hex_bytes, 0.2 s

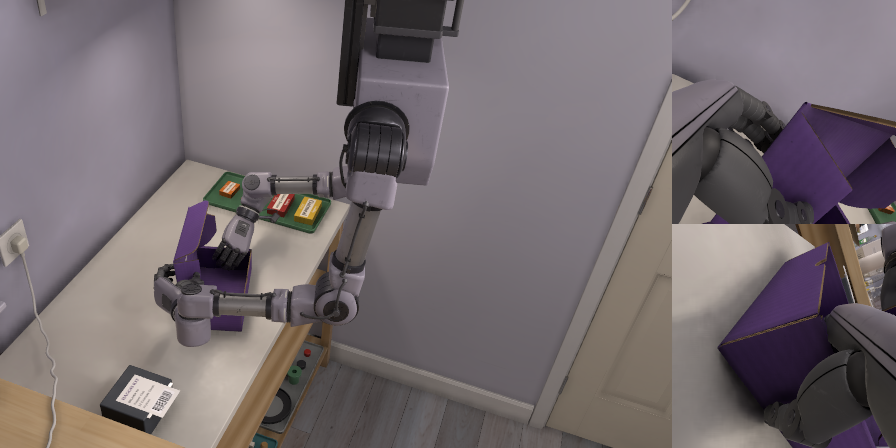R -203 1362 1442, -47 87 -13, 5 -12 -99, 4, tips 15 34 124, 21 53 124, 5 53 125, -11 54 122, -30 55 109. L -286 1222 1255, 21 29 93, 98 0 -22, 47, tips 15 -15 124, 23 -78 125, 5 -76 125, -14 -80 122, -34 -74 110. Base. Camera 1380, 5 64 77, 100 -7 0

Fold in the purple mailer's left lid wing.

7FE7FE7F4800800800FFF7F277685280683F82780081580D8008008008008008007E98307B18007C97FC76480080080080481D80D8008147FF80381C800800800800800800800
